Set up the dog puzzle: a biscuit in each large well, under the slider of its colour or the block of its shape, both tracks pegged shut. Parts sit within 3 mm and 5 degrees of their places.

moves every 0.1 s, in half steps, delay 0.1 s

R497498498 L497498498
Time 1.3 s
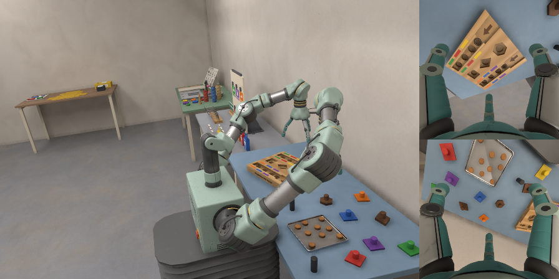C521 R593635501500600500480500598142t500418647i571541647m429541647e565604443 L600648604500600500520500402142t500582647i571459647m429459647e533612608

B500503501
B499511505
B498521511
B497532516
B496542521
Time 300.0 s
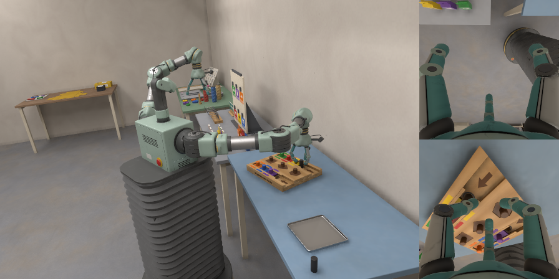C521 R601682596500600500427500432045t500469646i526515647m474515647e557627536 L476608737500600500562500422142t500582647i571459647m429459647e412571716

R465496370
R465496370
R465496370499502502500
R465498370
R465498370
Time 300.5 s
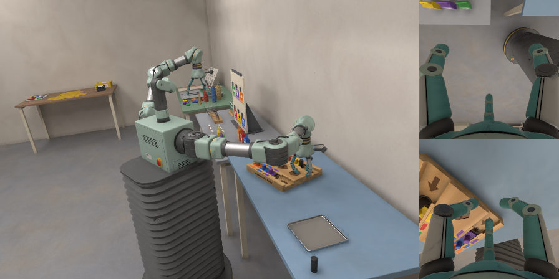C521 R594682569501600500426500433045t500469646i526515647m474515647e548627514 L476608737500600500562500422142t500582647i571459647m429459647e412571716

R465498370
R465496370500502500500
R465496370
R465496370
R465496370
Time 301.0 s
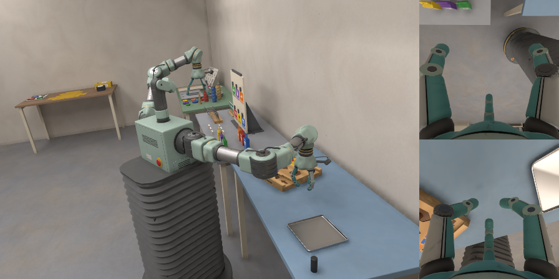C521 R586682536500600500425500434045t500469646i526515647m474515647e528628491 L476608736500600500562500422142t500582647i571459647m429459647e412571716

R466496369
R466496369500502500500
R466498369
R465498370e439498464
R465496370e440498470
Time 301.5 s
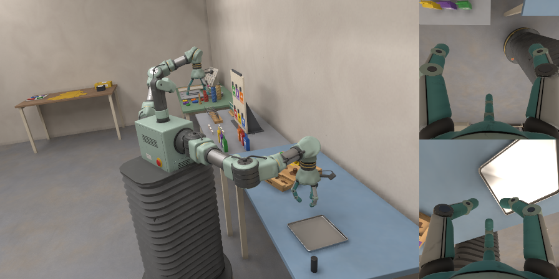C521 R579682509500600500425500434045t500469646i526515647m474515647e514627481 L476608736500600500562500422142t500582647i571459647m429459647e412571716

R465496370500502500500e446498475
R465496370e452492480
R465498370e461492485
R465498370497502500500e470488489
R466498369e475492493
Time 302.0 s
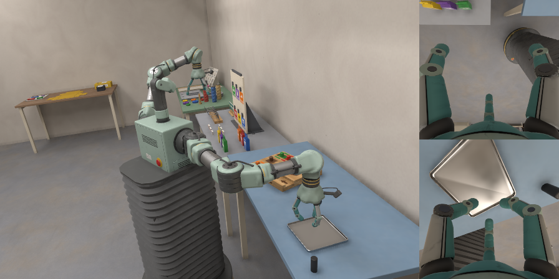C521 R571682476500600501424501435045t500469646i526515647m474515647e500625474 L476608736500600500562500422142t500582647i571459647m429459647e413571716

R466498372498502499500e488494496
R467502374e498498499
R469512391
R477516416
R484514452
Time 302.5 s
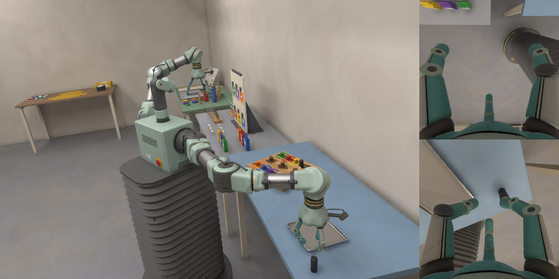C521 R565684450500600501423501436045t500469646i526515647m474515647e499625474 L476608736500600500562500422142t500582647i571459647m429459647e412571716

R493504479
hold
hold
R497496500500502500500
hold
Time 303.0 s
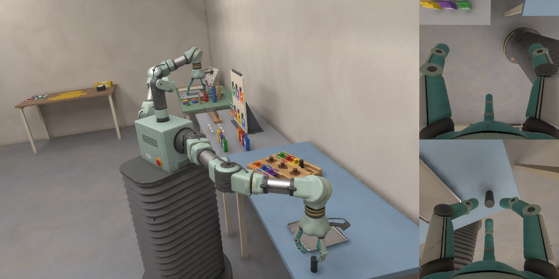C521 R563686444500600500423500436045t500469646i526515647m474515647e500625474 L476608737500600500562500422142t500582647i571459647m429459647e412571716

hold
R499520502t500504500i496498500m504498500
R499542502t500505500i495497500
R499546502m504497500
R497532500t500505500i495497500m504497500
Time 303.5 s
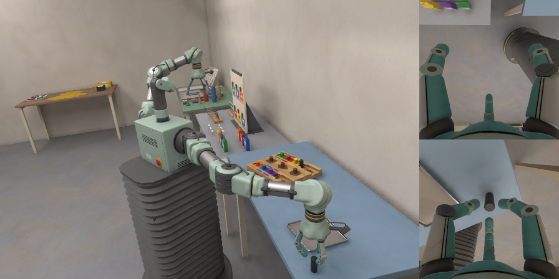C521 R563692444500600500423500436036t500474646i522513647m477513647e500628474 L476608737500600500562500422142t500582647i571459647m429459647e412571716

R497514500t500505500i495497500m504497500
Ri495497500m504498500
Rt500505500i495497500m505498500
Rt500505500i495497500m504498500
Ri495497500m504497500
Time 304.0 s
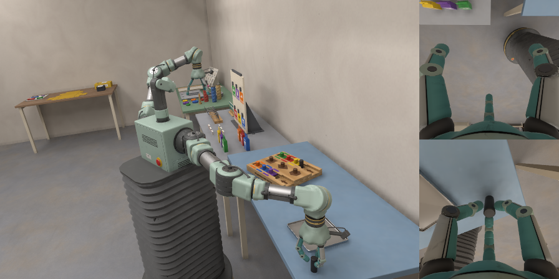C521 R563694444500600500423500436022t500481646i516509647m483510647e500629474 L476608737500600500562500422142t500582647i571459647m429459647e412571716

Rt500505500i495497500m504497500
Rt500502499i497498498m503499499
Rt500506497i491495495m508496496
Rt500510495i486492491m514492492
Rt500512494i485491491m515491491
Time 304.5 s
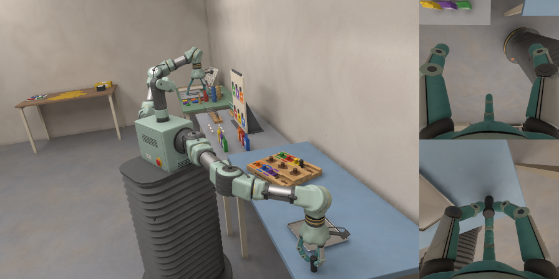C521 R563694443500600500423500436017t500483646i513508647m485509647e500629474 L476608737500600500562500422142t500582647i571459647m429459647e412571716

hold
R497494500m514492492
R497478500
R498460503i485492492
R497438520e490478497
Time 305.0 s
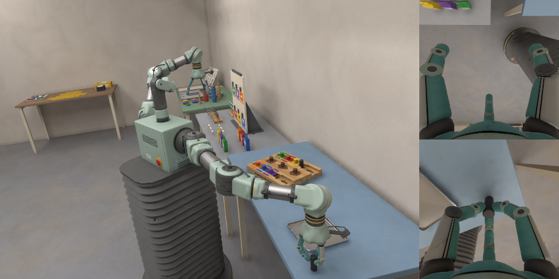C521 R563692444500600500423500436016t500484646i513507646m485509646e500628474 L476608736500600500562500422142t500582647i571459647m429459647e412571716

R497428546
R498436580
R498454606
R500474622500498500500
R500488625e492510497
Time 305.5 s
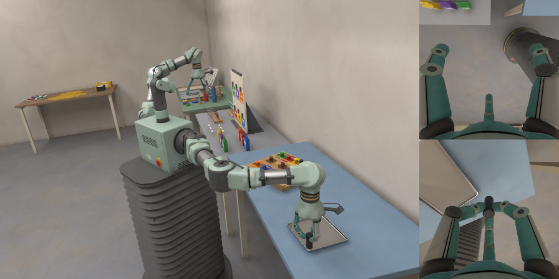C521 R564679462500600500423500436016t500484646i513507646m485509646e494622473 L476608737500600500562500422142t500582647i571459647m429459647e413571716

R499494627
R499498627
R498498628
R500496630e535514510
R500496630e541518512
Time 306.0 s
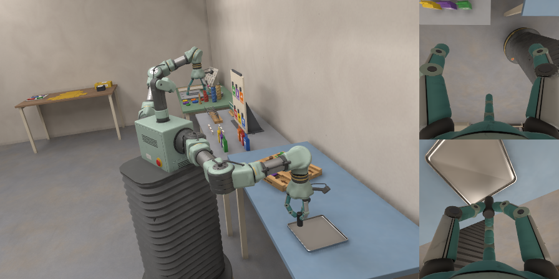C521 R564679488500600499423500436016t500484646i513507646m485509646e495624473 L476608736500600500562500422142t500582647i571459647m429459647e413571716

R501496628
R499498627
R499498627m513491492
R499498627
R499496627
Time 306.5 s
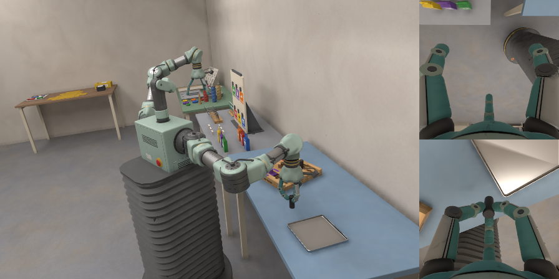C521 R565679517500600500423500436016t500484646i513507646m485509646e505627476 L476608736500600500562500422142t500582647i571459647m429459647e413571716

R499496627
R501496628502498501500
R501496628
R499496627
R499498627
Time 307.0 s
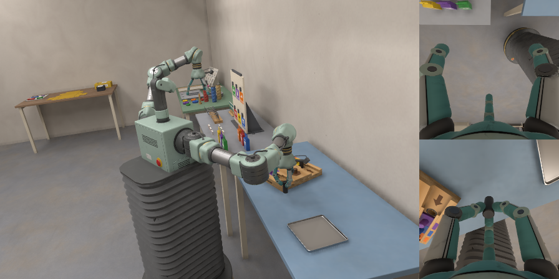C521 R565679549500600500424500435016t500484646i513507646m485508646e528627490 L476608737500600500562500422142t500582647i571459647m429459647e412571716

R499498627
R498496628e584494594 Le506500499
R498496628
R501498628
R500506622
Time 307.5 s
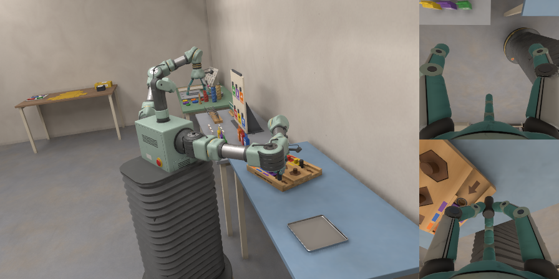C521 R566679579500600500424500435016t500484646i513507646m485508646e546626511 L476608737500600500562500422142t500582647i571459647m429459647e412571716

R499516604
R499522578
R498516544
R498506519
hold
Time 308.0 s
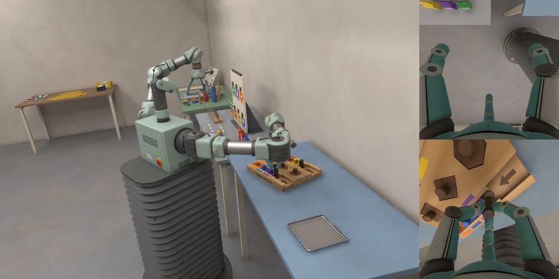C521 R566683595500600500424500435016t500484646i513507646m485508646e554628526 L476608737500600500562500422142t500582647i571459647m429459647e412571716

hold
hold
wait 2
R498498499
R500498497
hold
